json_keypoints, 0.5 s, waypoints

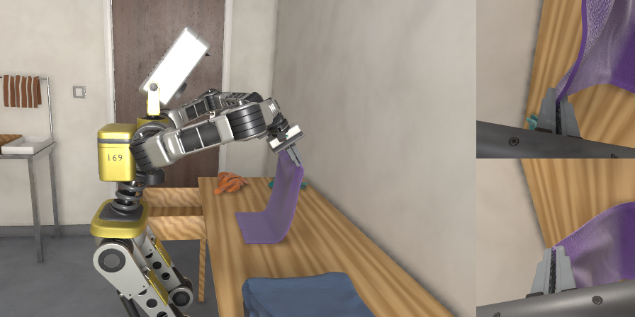R 523 -89 1072, 56 1 -83, -83 -1 -56, 4. L 520 153 1072, 56 0 -83, -83 -1 -56, 3. Base. Camera 141 -1213 1363, 15 96 -24, 99 -14 5
{"right": {"points": [456.6, -90.5, 1171.7, 533.4, -89.2, 1078.7, 513.4, -89.5, 1065.3]}, "left": {"points": [452.9, 152.6, 1171.2, 510.3, 153.0, 1065.2, 529.2, 153.2, 1077.9]}, "base": [0.0, 0.0, 0.000]}

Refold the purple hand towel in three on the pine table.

{"right": {"points": [541.3, -88.6, 1084.9, 615.2, -87.6, 989.7, 595.1, -87.6, 977.0]}, "left": {"points": [537.2, 153.2, 1084.1, 593.4, 153.9, 977.6, 610.4, 154.0, 988.5]}}
